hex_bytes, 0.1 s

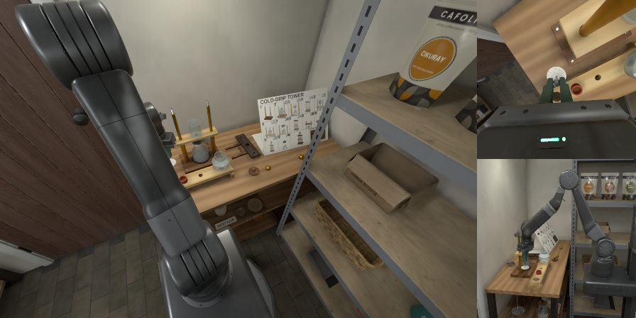R -312 577 564, -1 99 14, 100 0 3, 12. Base. Camera 1458, 0 73 68, 100 0 0

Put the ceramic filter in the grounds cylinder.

81D87B700807802790FFF800800800
